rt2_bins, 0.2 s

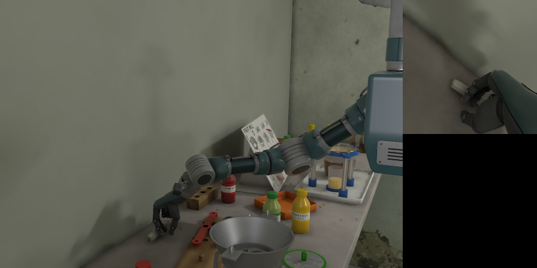R 643 85 20, 0 0 -100, 100 5 0, 12, tips 15 33 124, 24 61 125, 6 59 124, -10 40 66, -21 39 60. Base. Camera 25 1013 540, 46 -86 -20, -88 -47 -1

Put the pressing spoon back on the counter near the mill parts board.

0 133 128 128 128 128 128 216 128 128 128 128 128 128 129 129 129 128 128 128 128 128 128 128 128 128
